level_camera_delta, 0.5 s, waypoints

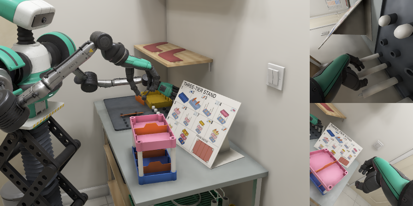R -49 296 947, 14 99 8, 87 -16 47, 29, tips 15 25 124, 21 69 125, 4 69 125, -12 70 122, -28 72 109. L 123 581 1665, 81 46 35, -39 -1 92, 32, tips 15 -23 125, 23 -70 126, 6 -70 126, -10 -40 66, -21 -39 60. Base. Camera 694, -1 34 94, 100 4 0

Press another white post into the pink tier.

R500500500500500500501t500500500i500500500m500500500r500500500l500500500 L500500501500500500488t500494500i500506500m500506500r500500500l501500500
